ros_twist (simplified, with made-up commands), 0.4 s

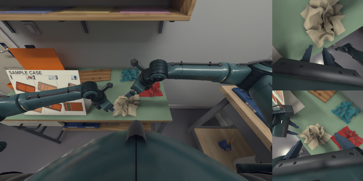R 455 14 218, 39 44 -81, 85 -50 14, 110. L 405 158 91, 19 -17 -97, -71 -70 -2, 34. Base. Head 0 48. Camera 108 0 576, 67 0 -74, 0 -100 0

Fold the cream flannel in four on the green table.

right_twist: {linear: {x: -0.104, y: -0.094, z: -0.096}, angular: {x: -0.29, y: 0.56, z: -0.47}}
right_gripper: {position: 0.110}
left_twist: {linear: {x: 0.000, y: 0.000, z: 0.000}, angular: {x: 0.00, y: 0.00, z: 0.00}}
left_gripper: {position: 0.034}
cmd_vel: {linear: {x: 0.000, y: 0.000}, angular: {z: 0.000}}
head: {pan: 0.00, tilt: 0.00}
